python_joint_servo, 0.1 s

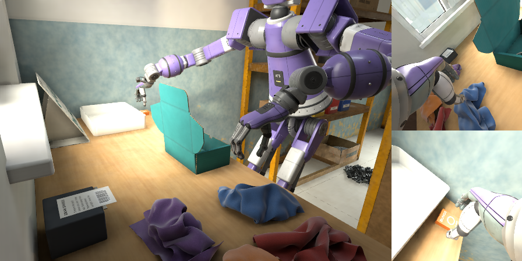R joints 42 68 -28 73 28 -72 91, 420 -662 828, 0 -11 -99, 8 -99 11, 69, tips 15 5 125, 21 88 125, 4 89 125, -13 89 122. L joints 54 75 -44 113 61 -40 16, 490 298 893, 9 -4 -100, -92 37 -10, 44, tips 15 -18 124, 21 -77 125, 4 -77 125, -12 -77 122. Torso joints 439. Base. Camera 932 722 1155, -51 -79 -33, -84 54 2
right.servo_j([0.739, 1.195, -0.480, 1.267, 0.486, -1.260, 1.593])
right.gripper.move(0.069)
right.move_thumb(0.015, 0.005, 0.125)
right.move_index(0.021, 0.088, 0.125)
right.move_middle(0.004, 0.089, 0.125)
right.move_ring(-0.013, 0.089, 0.122)
left.servo_j([0.936, 1.314, -0.768, 1.967, 1.069, -0.704, 0.286])
left.gripper.move(0.044)
left.move_thumb(0.015, -0.018, 0.124)
left.move_index(0.021, -0.077, 0.125)
left.move_middle(0.004, -0.077, 0.125)
left.move_ring(-0.012, -0.077, 0.122)
torso.move(0.439)
base.move(0.000, 0.000, 0.000)

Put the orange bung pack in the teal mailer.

right.servo_j([0.759, 1.157, -0.480, 1.165, 0.499, -1.191, 1.540])
right.move_index(0.021, 0.089, 0.125)
left.servo_j([0.937, 1.312, -0.768, 1.967, 1.068, -0.706, 0.287])
left.move_thumb(0.015, -0.017, 0.124)
